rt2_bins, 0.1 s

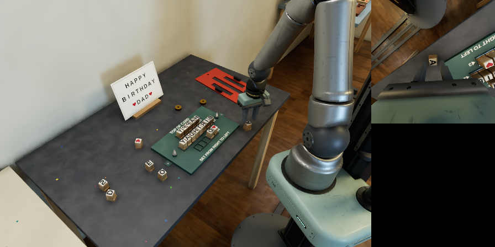R 56 -324 48, 0 0 -100, 100 0 0, 34. Base. Camera 594 367 786, -26 -69 -68, -93 36 0

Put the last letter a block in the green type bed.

0 128 128 126 128 128 128 176 128 128 128
